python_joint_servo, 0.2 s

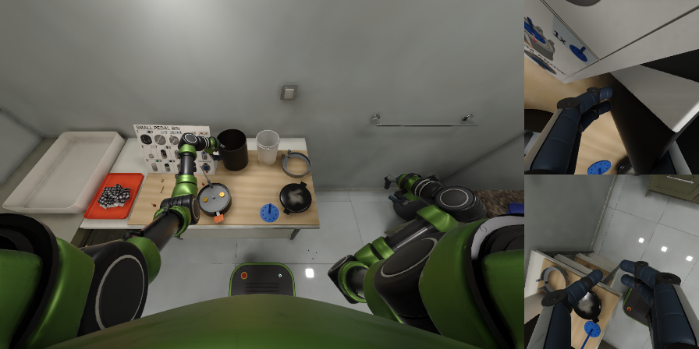R joints 56 3 130 50 -100 118, 404 -498 1156, 31 -15 -94, -87 -45 -22, 24, tips 0 -21 145, 12 20 146, -12 20 146. L joints 12 31 58 53 -66 106, 722 234 971, 18 -21 -96, 62 -74 28, 0, tips 0 7 144, 12 -6 146, -12 -6 146. Torso joints 771. Base. Head 0 58. Camera 104 0 1762, 53 0 -85, 0 -100 0
right.servo_j([0.970, 0.060, 2.275, 0.880, -1.748, 2.058])
right.gripper.move(0.024)
right.move_thumb(0.000, -0.021, 0.145)
right.move_index(0.012, 0.020, 0.146)
right.move_middle(-0.012, 0.020, 0.146)
left.servo_j([0.201, 0.541, 1.012, 0.925, -1.153, 1.849])
left.gripper.move(0.000)
left.move_thumb(0.000, 0.007, 0.144)
left.move_index(0.012, -0.006, 0.146)
left.move_middle(-0.012, -0.006, 0.146)
torso.move(0.771)
base.move(0.000, 0.000, 0.000)
head.move(0.000, 1.012)

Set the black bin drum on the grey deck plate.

right.servo_j([0.971, 0.060, 2.275, 0.880, -1.748, 2.057])
right.gripper.move(0.025)
left.servo_j([0.203, 0.536, 1.030, 0.928, -1.159, 1.855])
left.move_thumb(0.000, -0.017, 0.128)
left.move_index(0.012, 0.017, 0.133)
left.move_middle(-0.012, 0.017, 0.133)
